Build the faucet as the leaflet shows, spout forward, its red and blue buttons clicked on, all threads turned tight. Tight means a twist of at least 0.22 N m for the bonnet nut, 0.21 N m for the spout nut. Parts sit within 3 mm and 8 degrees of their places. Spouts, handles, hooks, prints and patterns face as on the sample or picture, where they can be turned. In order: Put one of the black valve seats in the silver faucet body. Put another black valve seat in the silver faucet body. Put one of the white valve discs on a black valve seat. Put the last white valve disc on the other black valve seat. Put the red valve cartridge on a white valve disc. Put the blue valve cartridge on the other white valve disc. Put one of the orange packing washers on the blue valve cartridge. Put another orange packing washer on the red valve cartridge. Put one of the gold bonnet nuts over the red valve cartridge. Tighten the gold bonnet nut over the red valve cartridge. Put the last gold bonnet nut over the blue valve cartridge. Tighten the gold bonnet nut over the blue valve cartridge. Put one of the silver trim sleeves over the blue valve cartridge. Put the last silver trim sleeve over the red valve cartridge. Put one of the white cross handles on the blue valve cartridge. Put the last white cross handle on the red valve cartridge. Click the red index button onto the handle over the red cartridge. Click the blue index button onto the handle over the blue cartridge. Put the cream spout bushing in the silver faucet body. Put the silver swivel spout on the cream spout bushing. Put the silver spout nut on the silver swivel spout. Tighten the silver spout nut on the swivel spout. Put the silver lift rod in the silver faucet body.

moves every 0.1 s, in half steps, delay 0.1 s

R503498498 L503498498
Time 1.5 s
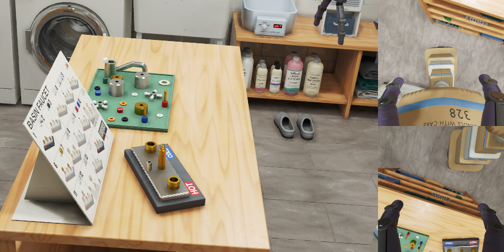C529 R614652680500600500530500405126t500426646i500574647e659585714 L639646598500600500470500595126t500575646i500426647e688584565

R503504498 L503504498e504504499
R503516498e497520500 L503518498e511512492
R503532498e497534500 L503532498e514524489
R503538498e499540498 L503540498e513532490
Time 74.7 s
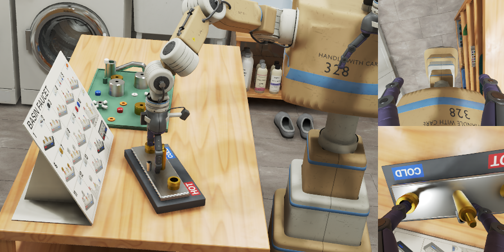C529 R496722606499600503523503403099t500442647i500557646e523632652 L633656627500600500401500512126t500575646i500426647e688591662

hold
R501492502493500498500t500503500
R502482503
R502476503
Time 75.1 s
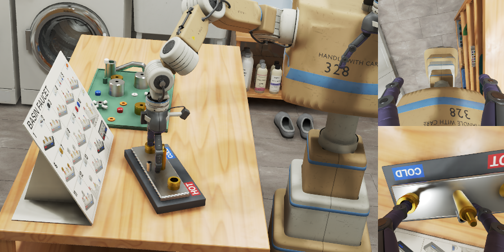C529 R496721606500600501523501403098t500443647i500557646e521631654 L633656627500600500401500512126t500575646i500426647e688591662

R504472502t500501500
R504472502t500500499
R503474500t500497499
R501482502
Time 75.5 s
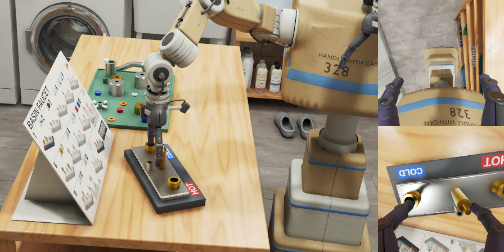C529 R496716605500600500523500403096t500445646i500557646e522628655 L633656627500600500401500512126t500575646i500426647e688591662

R502492503
hold
hold
R502476503
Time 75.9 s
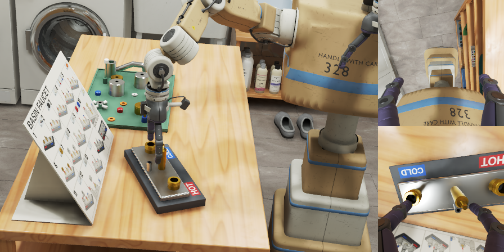C529 R496715605500600500523500403099t500442646i500557646e522628655 L633656627500600500401500512126t500575646i500426647e688591662

R503452508
R499434526
R492432549
R484466575
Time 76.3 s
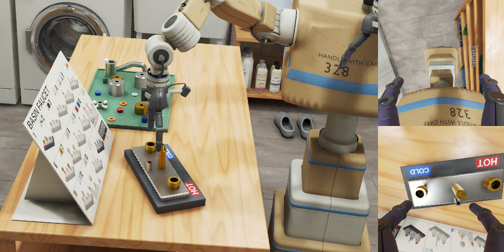C529 R494702612500600499523499403099t500442646i500557646e522621661 L633656627500600500401500512126t500575646i500426647e688591662

R482510592
R483538593
R484548585
R490542566
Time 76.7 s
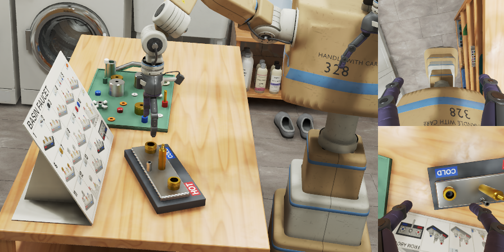C529 R490710629500600499523499403099t500442646i500557646e512622679 L633656627500600500401500512126t500575646i500426647e688591662

R495530544
R498516524
hold
hold
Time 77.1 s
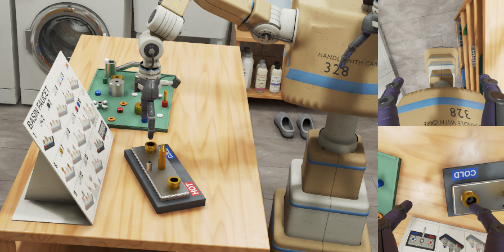C529 R489715635500600500523500403099t500442646i500557646e509625684 L633656627500600500401500512126t500575646i500426647e688591662

R504496502
hold
R502500503
R502504503
R502508503
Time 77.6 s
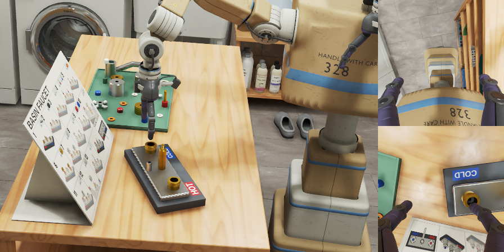C529 R489716635500600500523500403099t500442646i500557646e509626684 L633656627500600500401500512126t500575646i500426647e688591662

R503508500
R503508500
R502508503
R502506503
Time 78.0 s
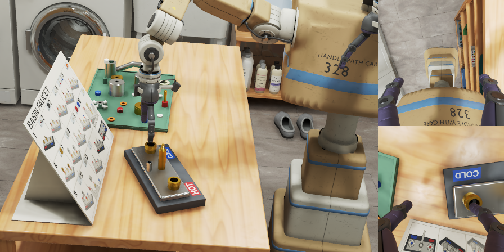C529 R489718635500600500523500403099t500442646i500557646e508627683 L633656627500600500401500512126t500575646i500426647e688591662

R502506503
R504506502
R504508502
R502508503
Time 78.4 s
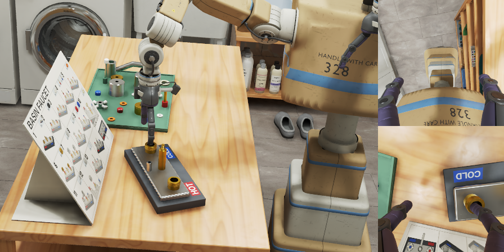C529 R490720635500600500523500403101t500442646i500559646e508628683 L633656627500600500401500512126t500575646i500426647e688591662

R501508502i500499501
R501508502
R502508503i500498501
R501512504
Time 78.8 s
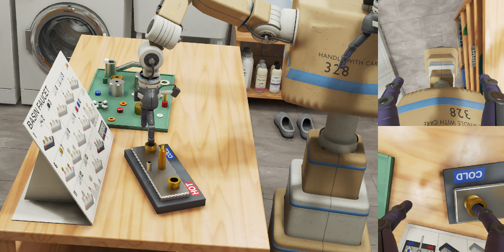C529 R490722635500600499523499403101t500442646i500559646e507629683 L633656627500600500401500512126t500575646i500426647e688591662

R501516504
R501516504
R502516506506502501500i500497502
R502516506i500497502
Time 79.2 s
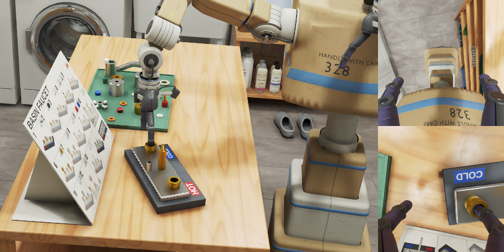C529 R490723635501600496523496403101t500442646i500560645e507630684 L633656627500600500401500512126t500575646i500426647e688591661

R500498500500500500500i500496503
hold
Ri500497502
hold
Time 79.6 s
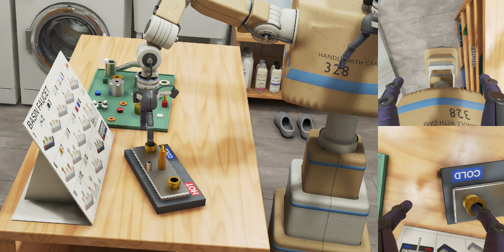C529 R489722634501600495523495403099t500442646i500557647e506631686 L633656627500600500401500512126t500575646i500426647e688591661

hold
R504500505
Ri500498500
R504492505
R504484505i500498500
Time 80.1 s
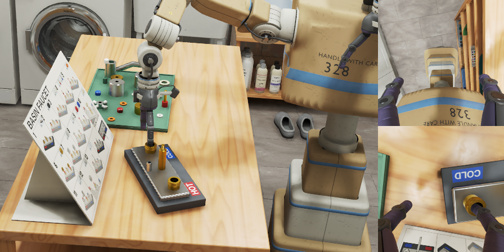C529 R489722634501600495523495403099t500442646i500558647e507630685 L633656627500600500401500512126t500575646i500426647e688591662

R504478505
R504476505i500499500
R502476503
R502478503i500500499
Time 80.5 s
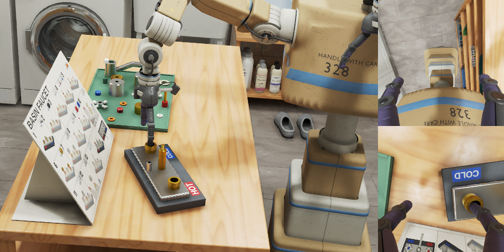C529 R489719635501600496523496403098t500442646i500557647e507628686 L633656627500600500401500512126t500575646i500426647e688591662

R502478503i500501499
R502480503
R501486502
hold
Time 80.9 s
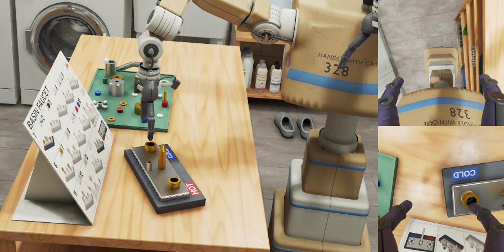C529 R489715635501600497523496403099t500442646i500557646e508626686 L633656627500600500401500512126t500575646i500426647e688591662

hold
R498492521500498500500t500506500i500494500
R495490544t500512500i500488500
R492492569500496500500t500511500i500487500e492502559
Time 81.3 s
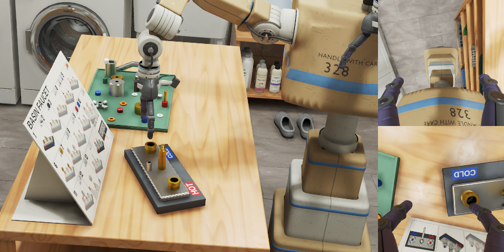C529 R488714639501600497524496403088t500447646i500552646e507627690 L633656627500600500401500512126t500575646i500426647e688591662

R486492588501494502500t500508500i500488495e497496572
R483492600501492502500i500488489e502496582
R484494605501492502500t500504498i500487485e509494581
R484498605501492502500t500505494i500489489
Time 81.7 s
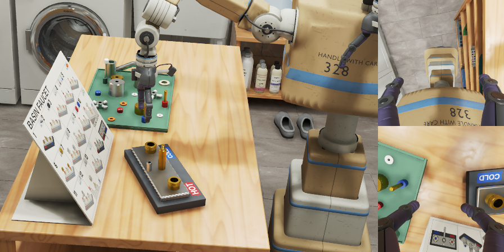C529 R484713659500600496529496404063t500456646i500535637e507626708 L633656627500600500401500512126t500575646i500426647e688591661

R486500604503494500500t500507490i500489494
R484500605502494499500t500512486i500490498
R482500606500492500500t500511490i500494499
R484504605501492502500t500508494i500495500
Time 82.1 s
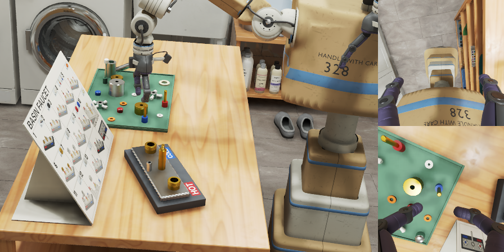C529 R481714678501600496533496406041t500467633i500524631e513623723 L633656627500600500401500512126t500575646i500426647e688591661

R484512605503494500500t500505498
R485522599503494500500t500504500
R484532598501492502500t500504500
R484538592501492502500t500505500
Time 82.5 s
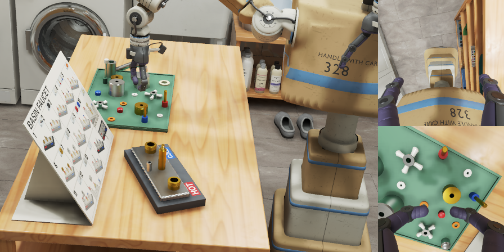C529 R477718700501600497539496408031t500474630i500521631e518622732 L633656627500600500401500512126t500575646i500426647e688591661

R487538585501494502500
R491530567501496502500
R495520546
R498510524
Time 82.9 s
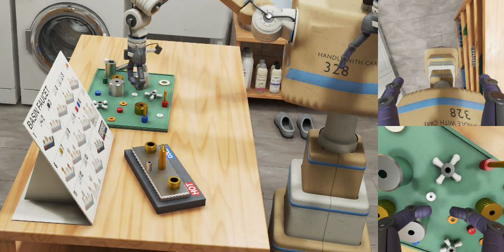C529 R474726716501600497542497409026t500478630i500521631e518625736 L633656627500600500401500512126t500575646i500426647e688591661

hold
hold
hold
hold
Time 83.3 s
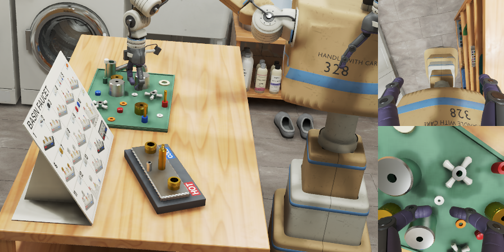C529 R474727717501600497542497409026t500478630i500521631e518626736 L633656627500600500401500512126t500575646i500426647e688591661

hold
R503498500
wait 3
R504506505
R505514506503498500500
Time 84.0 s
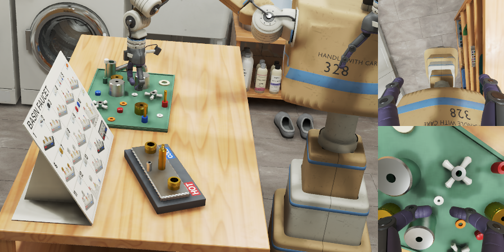C529 R474728718501600497542497409026t500478630i500521631e518626736 L633656627500600500401500512126t500575646i500426647e688591661

R502522503
R501524502503500500500
R501520502
R503514500501500502500
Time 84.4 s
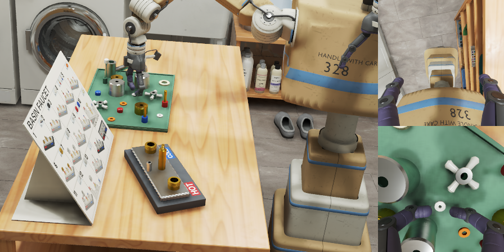C529 R474733718501600499543499410026t500478630i500521631e516629735 L633656627500600500401500512126t500575646i500426647e688591661

hold
hold
R502498503
hold
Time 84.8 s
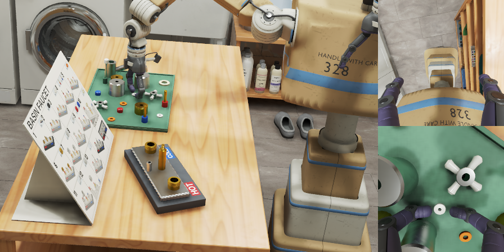C529 R474735718500600500543500410026t500478630i500521631e516629735 L633656627500600500401500512126t500575646i500426647e688591661

hold
Rt500503500i500495500
hold
Rt500503500i500495500
Rt500503500i500495500
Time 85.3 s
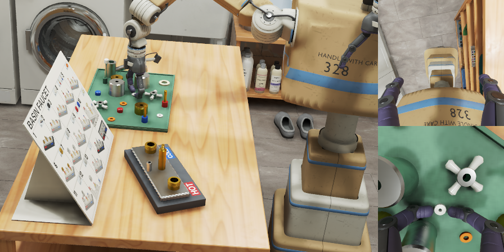C529 R474735718500600500543500410018t500481630i500516631e516629735 L633656627500600500401500512126t500575646i500426647e688591661

Rt500503500i500495500
Rt500503500i500495500
Rt500499500i500499500
Rt500501499i500497498
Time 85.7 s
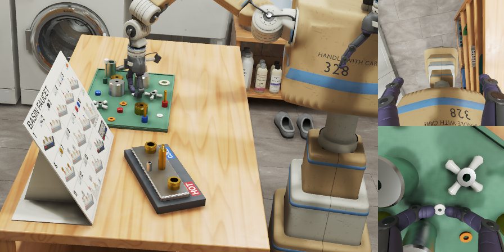C529 R474735718500600500543500410014t500483630i500513631e516629735 L633656627500600500401500512126t500575646i500426647e688591661

Rt500502498i500495496
Ri500495497
R503496500t500504499i500495498
hold
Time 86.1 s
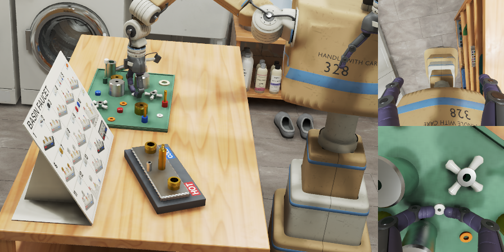C529 R474735718500600500543500410013t500483629i500512630e516629735 L633656627500600500401500512126t500575646i500426647e688591661

hold
R504480495
R505464484
R511452462
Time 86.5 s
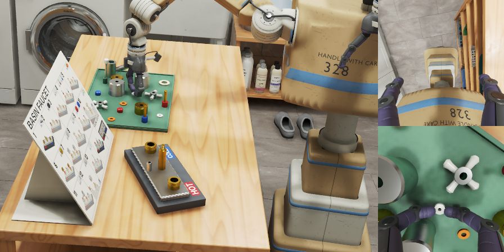C529 R474730715500600500543500410012t500483630i500512630e517627735 L633656627500600500401500512126t500575646i500426647e688591661

R515450436
R518456418
R520466410
R520468404
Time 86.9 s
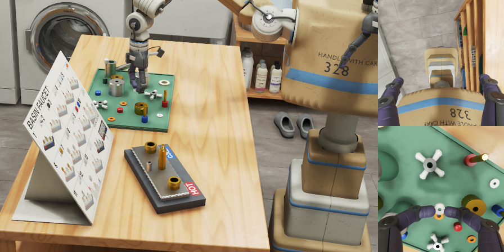C529 R477722700500600500543500410012t500483630i500512630e516623730 L633656627500600500401500512126t500575646i500426647e688591661

R522470406
R522474406
R520478404
R519486403
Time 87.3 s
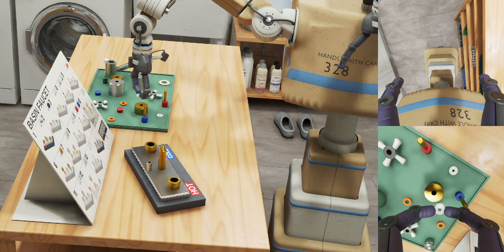C529 R482717676500600500543500410012t500483630i500512630e511624720 L633656627500600500401500512126t500575646i500426647e688591661

R521492402500502500500
R521496402e479514423
R522498400e486506415
R522500400e492504413
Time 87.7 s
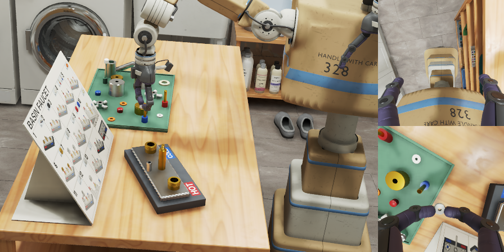C529 R485717657500600501542501409012t500483630i500512630e506627703 L633656627500600500401500512126t500575646i500426647e688591662

R519500403e501500412
R521500402
R522498400
R521498402
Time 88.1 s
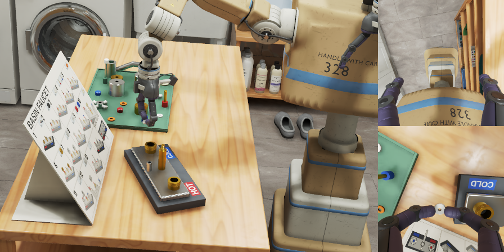C529 R489717636500600501542501409012t500483630i500512630e509626683 L633656627500600500401500512126t500575646i500426647e688591662

R520500410
R517504430
R512506453
R506502478
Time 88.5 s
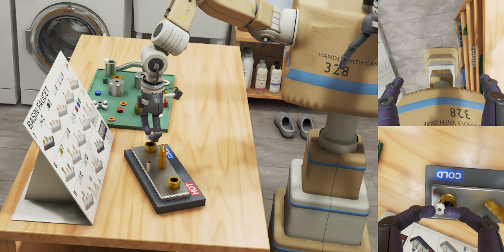C529 R493719620500600501542501409012t500483630i500512630e514627668 L633656627500600500401500512126t500575646i500426647e688591662

R504498495
hold
hold
hold
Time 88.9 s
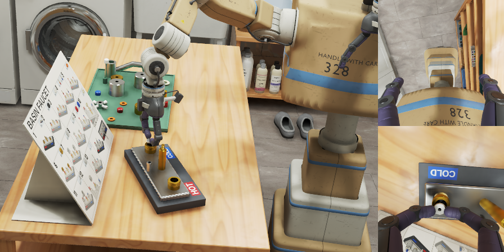C529 R493720619500600500542500409012t500483630i500512630e514627667 L633656627500600500401500512126t500575646i500426647e688591662

R503498500
R504500499
R506502501
R504502502
R502502503
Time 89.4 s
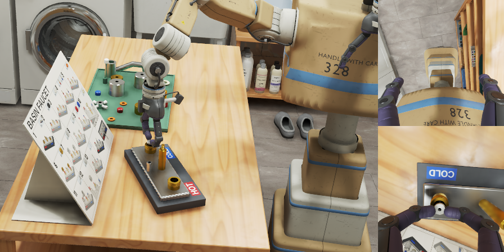C529 R493721619500600500542500409012t500483630i500512630e514628667 L633656627500600500401500512126t500575646i500426647e688591662

R502502503
R502502503
R504502502
R504502502
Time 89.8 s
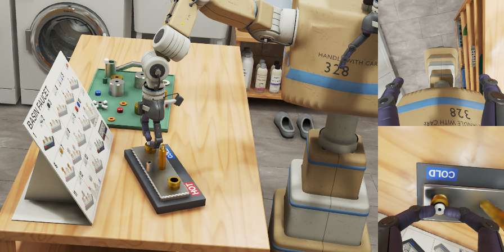C529 R493722619500600500542500409012t500483630i500512630e514628667 L633656627500600500401500512126t500575646i500426647e688591662

R501504502t500504497i500496499
R501502502
R501496502
hold
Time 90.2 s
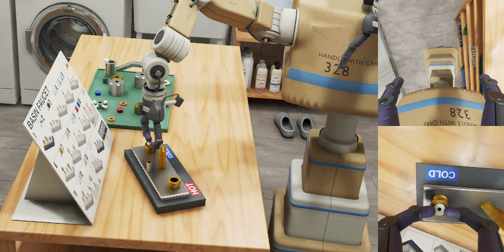C529 R493722619500600500542500409012t500483630i500512631e514628667 L633656627500600500401500512126t500575646i500426647e688591662

hold
hold
hold
hold
R503496500500498500500t500502499i500497499
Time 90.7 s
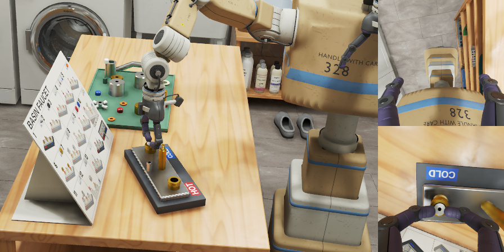C529 R493722619500600500542500409012t500483630i500512631e514628667 L633656627500600500401500512126t500575646i500426647e688591662

R503496500500496500500t500501500i500499500
R503496500500496500500t500498500i500502500
R502496503500496500500t500496500i500504500
R502496503500494500500t500493500i500509500
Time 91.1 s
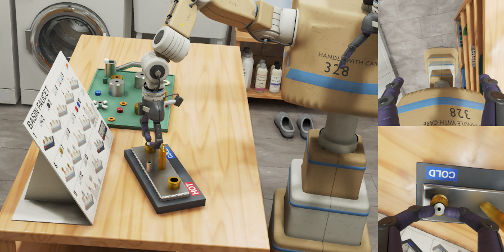C529 R493722619500600500545500411017t500480630i500514631e514628667 L633656627500600500401500512126t500575646i500426647e688591662

Rt500497500
hold
hold
hold
hold
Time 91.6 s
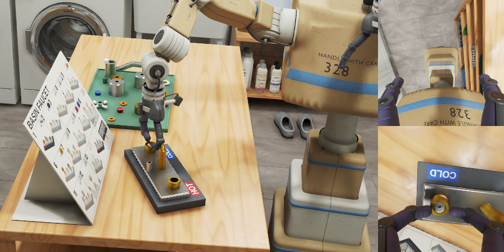C529 R493722619500600500546500411026t500478630i500521631e514628667 L633656627500600500401500512126t500575646i500426647e688591662

R508494507t500507500i500495500
R513492510500498500500
R510492510i500495500
R505496506t500503500i500495500
Ri500495500
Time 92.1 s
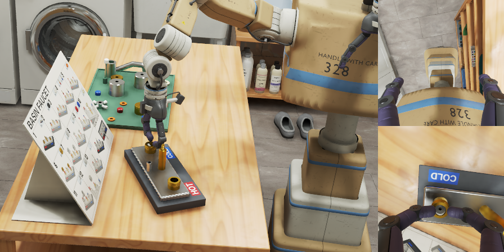C529 R495721620500600500547500412014t500485630i500515631e514627668 L633656627500600500401500512126t500575646i500426647e688591662

Rt500502500i500495500
Rt500503500i500495500
Rt500504500i500495500
Rt500504500i500495500
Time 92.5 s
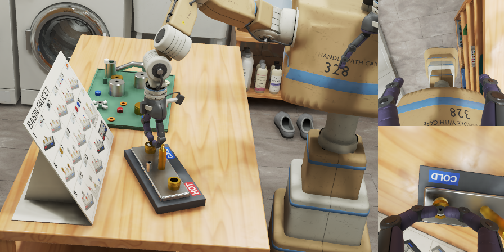C529 R495721620500600500547500412006t500488630i500510631e514627668 L633656627500600500401500512126t500575646i500426647e688591662

Rt500504500i500495500
Rt500504500i500496500
Rt500504500
Rt500501499i500497498
